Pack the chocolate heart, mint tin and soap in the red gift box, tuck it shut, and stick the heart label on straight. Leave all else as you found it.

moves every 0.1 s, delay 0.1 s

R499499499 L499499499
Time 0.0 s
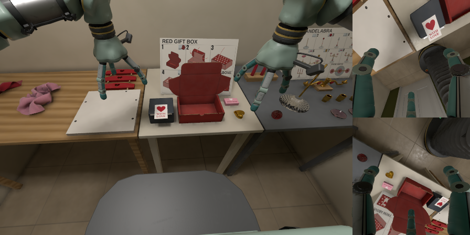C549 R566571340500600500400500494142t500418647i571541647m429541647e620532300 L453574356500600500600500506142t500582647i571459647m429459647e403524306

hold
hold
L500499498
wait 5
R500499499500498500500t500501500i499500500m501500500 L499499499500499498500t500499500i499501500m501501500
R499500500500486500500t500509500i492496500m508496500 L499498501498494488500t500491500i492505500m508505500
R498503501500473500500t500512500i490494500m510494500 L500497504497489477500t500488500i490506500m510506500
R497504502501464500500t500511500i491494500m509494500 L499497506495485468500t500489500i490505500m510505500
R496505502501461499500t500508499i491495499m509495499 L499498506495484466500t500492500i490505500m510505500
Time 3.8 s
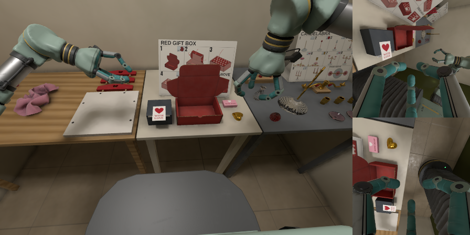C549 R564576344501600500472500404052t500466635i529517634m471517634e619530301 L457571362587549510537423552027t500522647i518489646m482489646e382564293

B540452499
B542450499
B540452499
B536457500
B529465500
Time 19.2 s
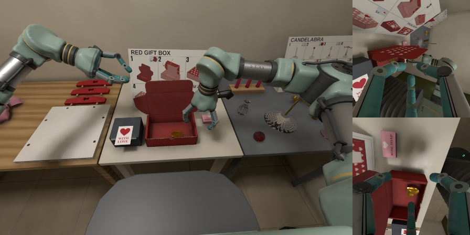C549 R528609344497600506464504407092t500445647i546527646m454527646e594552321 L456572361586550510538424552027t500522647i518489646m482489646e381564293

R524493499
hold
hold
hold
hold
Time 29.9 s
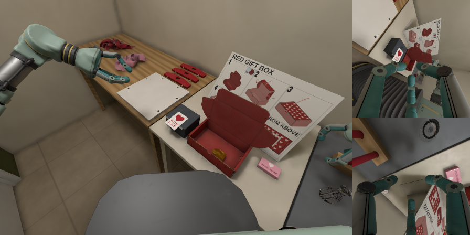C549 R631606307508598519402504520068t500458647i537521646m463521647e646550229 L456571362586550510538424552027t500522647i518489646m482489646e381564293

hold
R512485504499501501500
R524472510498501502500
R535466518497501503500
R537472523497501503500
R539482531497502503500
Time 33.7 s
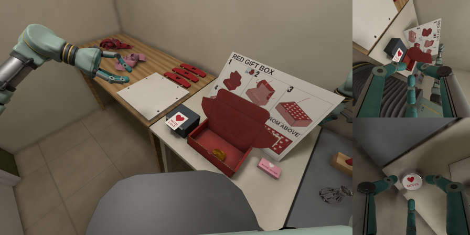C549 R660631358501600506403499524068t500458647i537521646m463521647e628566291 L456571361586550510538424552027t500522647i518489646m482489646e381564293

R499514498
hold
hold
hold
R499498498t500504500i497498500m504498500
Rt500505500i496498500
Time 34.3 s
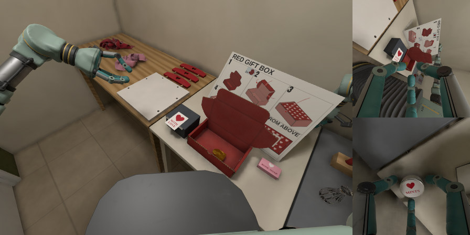C549 R660636359501600506403499524068t500458647i537521646m463521647e627569293 L456571361586550510538424552027t500522647i518489646m482489646e381564293

Rt500505500m504497500
Rt500505500i496498500m504497500
Rt500505500i496498500m504497500
Rt500505500i496498500m504498500
Rt500505500i496498500m504498500
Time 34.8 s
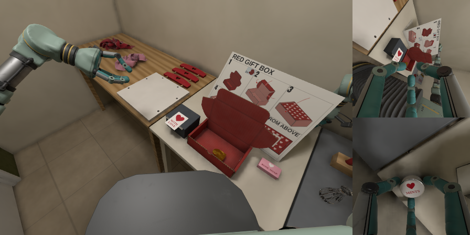C549 R660636358501600506403500524055t500466647i532519646m469518647e627569292 L456571361586550510538424552027t500522647i518489646m482489646e381564293

Rt500503500i500499500m504498500
Ri499499500m501499500
Rt500508497i491494497m509495497
Rt500515495i482489494m517490493
Rt500519493i477486491m522487490
Ri478487491
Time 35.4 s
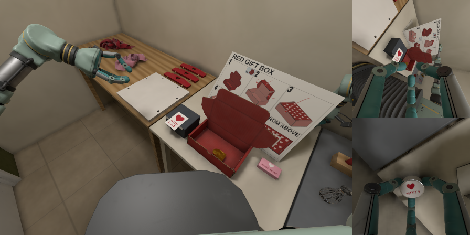C549 R660636358501600506403500524048t500470647i529517646m473516646e627569292 L456571361586550510538424552027t500522647i518489646m482489646e381564293

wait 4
R498498498
hold
hold
hold
R499490498
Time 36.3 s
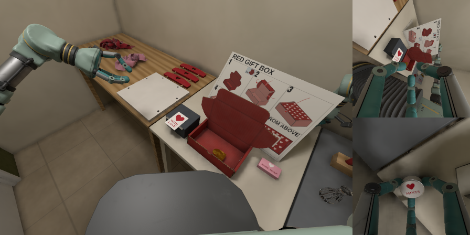C549 R660636358501600506403500524047t500470647i529517646m473516646e627569292 L456571361586550510538424552027t500522647i518489646m482489646e381564293

R499481497
R499466495
R498456492
R498450486
R498450478501500500500
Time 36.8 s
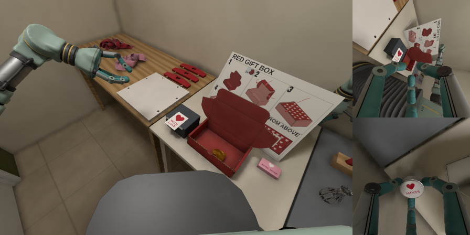C549 R660625357501600506403500524047t500470647i529517646m473516646e630564289 L456571361586550510538424552027t500522647i518489646m482489646e381564293

R498453469
R498454463502500499500
R498455459
R498455459502500500500
R498455459502500500500
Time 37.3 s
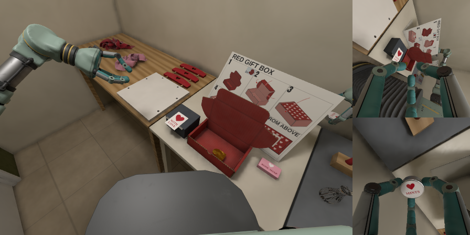C549 R660605343503600509403501524047t500470647i529517646m473516646e640556272 L456571361586550510538424552027t500522647i518489646m482489646e381564293

R498457462502500500500
R498470472
hold
hold
hold
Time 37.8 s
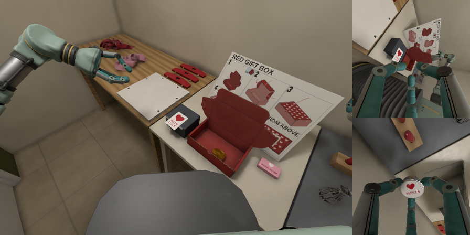C549 R659592331503599511403500524047t500470647i529517646m473516646e645551258 L456571362586550510538424552027t500522647i518489646m482489646e381564294

hold
hold
hold
R485498483501499499500
R471498468502498499500
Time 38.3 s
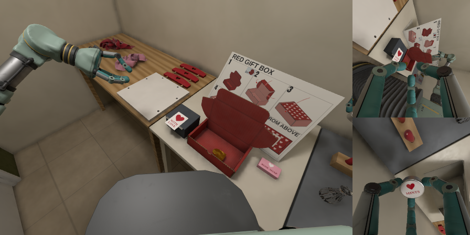C549 R659592331503599511403500524047t500470647i529517646m473516646e645551258 L456571362586550510538424552027t500522647i518489646m482489646e381564293

R460498456503497499500
R457498455504496499500
R454500459502492499500e503499460
R450503465500488499500e500500471
R446505472498484499500e500502485
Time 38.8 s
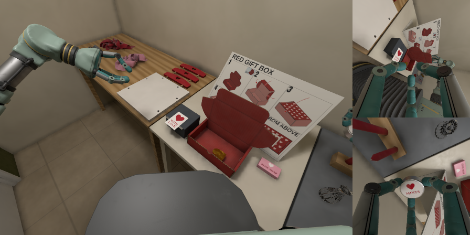C549 R642592314505599515402502517047t500470647i529517646m473516646e647549238 L456571362586550510538424552027t500522647i518489646m482489646e381564294

R443506476497482499500
R441506478496480499500
R444505480496481499500
R460504486497487500500
hold
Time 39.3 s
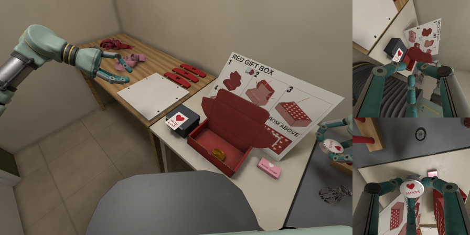C549 R618595304504599511401505490047t500470647i529517646m473516646e647549235 L457572362586550510538424552027t500522647i518489646m482489646e381564293

hold
R500499499
hold
hold
B500502495
B500506485
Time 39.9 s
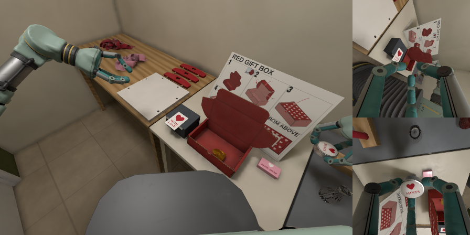C549 R615596303503599510401504487047t500470647i529517646m473516646e647549236 L456572362586550510538424552027t500522647i518489646m482489646e381564293

B500511472
B500516461
B500520450
B500524441
B500527432
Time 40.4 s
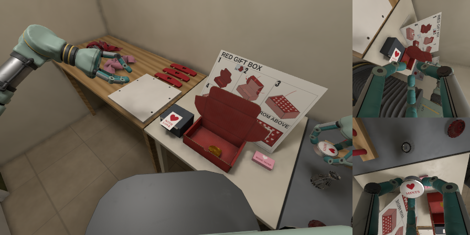C549 R615596303502599510401504487047t500470647i529517646m473516646e646549236 L456572362586550510538424552027t500522647i518489646m482489646e381564293

B500530426
B501532420
B501534416
B501534414
B501534414
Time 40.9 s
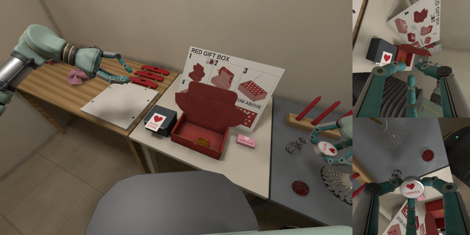C549 R615596303502599511401504487047t500470647i529517646m473516646e647549236 L456572362586550510538424552027t500522647i518489646m482489646e381564294

B501534415
B501533418
B501531423
B501528429
B500525437
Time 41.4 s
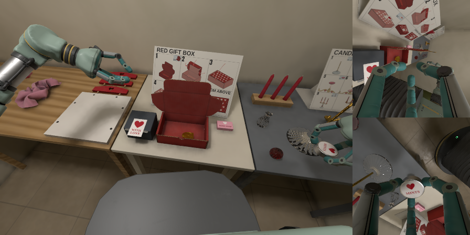C549 R615596303502599511401504487047t500470647i529517646m473516646e647549236 L457572362586550510538424552027t500522647i518489646m482489646e381564294

B500522446
B500518456
B500513467
B500508479
R501499499
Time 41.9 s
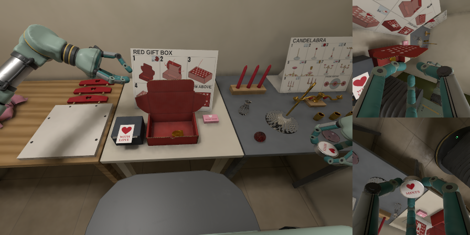C549 R615596303503599511401504487047t500470647i529517646m473516646e647549236 L457572362586550510538424552027t500522647i518489646m482489646e382564294

hold
hold
hold
hold
hold
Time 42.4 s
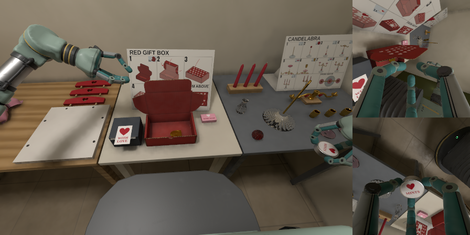C549 R615596303502599510401504487047t500470647i529517646m473516646e647549236 L456572362586550510538424552027t500522647i518489646m482489646e381564293

R478501507500498500500
R458505515500496500500
R440507522499495500500
R438508523499495500500
R438507523499495501500
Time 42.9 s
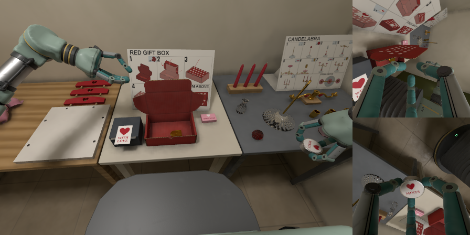C549 R604598307502599510401504484047t500470647i529517646m473516646e646550248 L456572362586550510538424552027t500522647i518489646m482489646e381564294

R439507521500495501500
R439507521500495501500
R438507521500495501500e467508572
R439508522499495501500
R439507523500495501500
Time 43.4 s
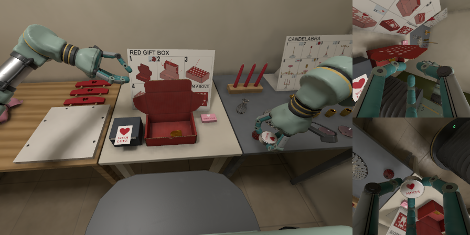C549 R577602317501600509403503476047t500470647i529517646m473516646e637555279 L456572362586550510538424552027t500522647i518489646m482489646e381564293

R439507522500495501500
R439507521500495501500
R439507521499495500500
R440508522499495500500
R440508522500494501500
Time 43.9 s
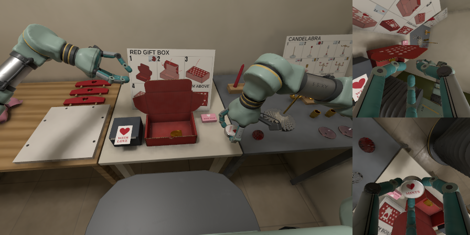C549 R550605327500600508405502469047t500470647i529517646m473516646e617558305 L457571361586550510538424552027t500522647i518489646m482489646e381564293

R440508522500494501500
R440507522500495501500
R440507522500495501500
R440507522500495501500
R440507522500495501500
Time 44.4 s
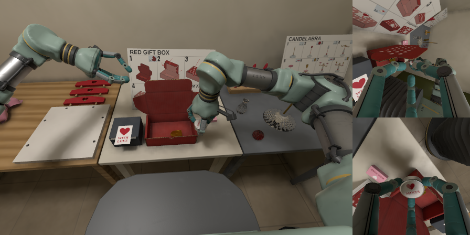C549 R523609337499600506408501461047t500470647i529517646m473516646e592560321 L457571361586550510538424552027t500522647i518489646m482489646e381564293

R440508522500495501500
R440507522500495501500
R440507522500495501500
R444507520500495501500
R461504514
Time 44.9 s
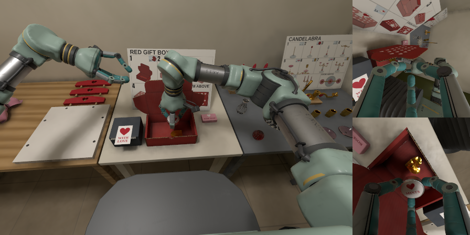C549 R496613347498600505411500454047t500470647i529517646m473516646e565561328 L457572361586550510538424552027t500522647i518489646m482489646e381564293

hold
hold
hold
hold
hold
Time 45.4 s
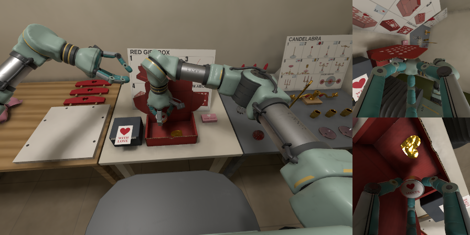C549 R486615351497600505413500451047t500470647i529517646m473516646e555561329 L457571361586550510538424552027t500522647i518489646m482489646e382564293

hold
R501499499
R503500500
hold
hold
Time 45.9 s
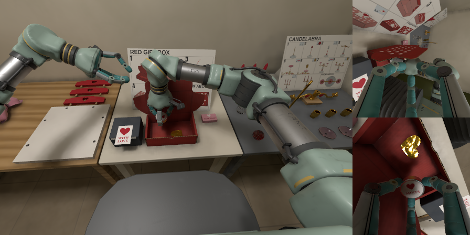C549 R486615351497600505413500452047t500470647i529517646m473516646e555562329 L457571361586550510538424552027t500522647i518489646m482489646e382564293

hold
R501511499
R502524499t500516494i480488492m520489492
R502534499
R502534500t500515494i481488492m518489492
